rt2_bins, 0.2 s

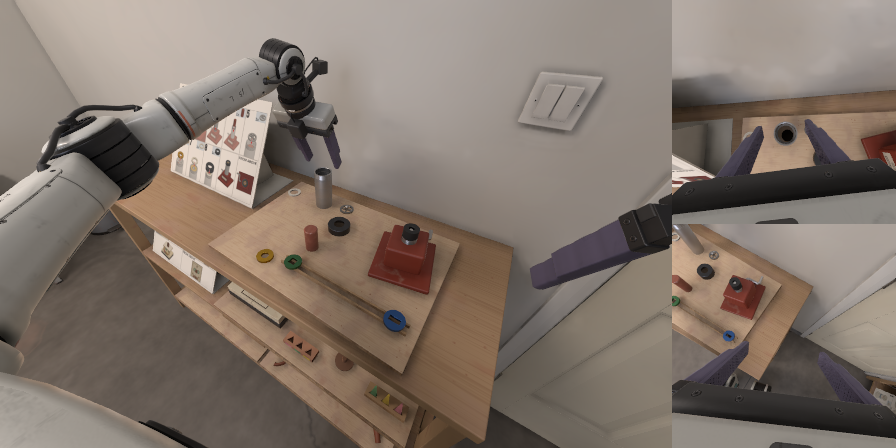R 399 -189 241, 38 7 -92, 17 -98 0, 128. L 710 278 158, 45 -7 -89, -14 -99 0, 77. Base. Head 21 41. Camera 149 30 461, 71 27 -65, 35 -94 0

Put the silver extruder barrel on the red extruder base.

0 128 128 128 128 128 128 0 128 128 115 128 128 128 102 128 128 128 128 128
